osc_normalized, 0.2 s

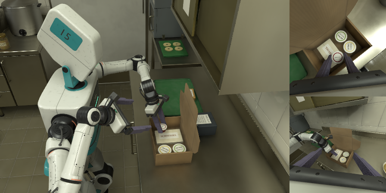R 356 -155 1234, 60 61 -52, 54 -78 -31, 128. L 469 42 970, 30 -12 -95, -38 -92 0, 47. Base. Camera 399 -917 1916, -2 79 -61, 100 2 0

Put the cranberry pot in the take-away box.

[0.000, 0.000, 0.000, 0.000, 0.000, 0.000, -1.00, 0.000, -0.001, -0.095, 0.000, 0.000, 0.000, 0.49, 0.000, 0.000, 0.000]
